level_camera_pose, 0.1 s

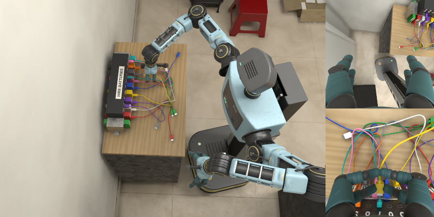R -82 1521 857, -3 100 -1, 1 -1 -100, 0, tips 19 -6 109, 19 7 109, -19 13 108, -19 -14 108. L 118 1281 283, -33 93 14, -1 -15 99, 112, tips 19 66 131, 19 -66 131, -19 -66 131, -19 66 131. Base. Camera 2435, -1 92 40, 100 1 0
R479880464497600499501499400000t500500500i500500500m500500500r500500500 L530820321467593514499485599112t500500500i500500500m500500500r500500500 B500500500

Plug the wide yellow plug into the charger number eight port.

R466884472496600499496499400000t500505496i500492494m500492495r500508495 L529820321467593514499485599112
